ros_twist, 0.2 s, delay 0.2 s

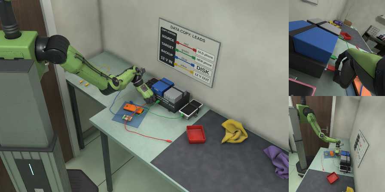R 352 -585 24, 10 -13 -99, -74 -67 2, 0, tips 17 38 106, 22 52 108, 6 43 69, -10 41 61. Base. Camera -1106 -582 1305, 76 2 -65, 3 -100 1

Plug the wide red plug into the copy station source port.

twist: {linear: {x: 0.009, y: -0.011, z: 0.002}, angular: {x: 0.00, y: 0.00, z: 0.00}}
gripper: {position: 0.000}
thumb: {thumb_x: 0.001, thumb_y: 0.005, thumb_z: -0.005}
index: {index_x: -0.002, index_y: -0.007, index_z: -0.005}
middle: {middle_x: 0.000, middle_y: 0.000, middle_z: 0.000}
ring: {ring_x: 0.000, ring_y: 0.000, ring_z: 0.000}
cmd_vel: {linear: {x: 0.000, y: 0.000}, angular: {z: 0.00}}
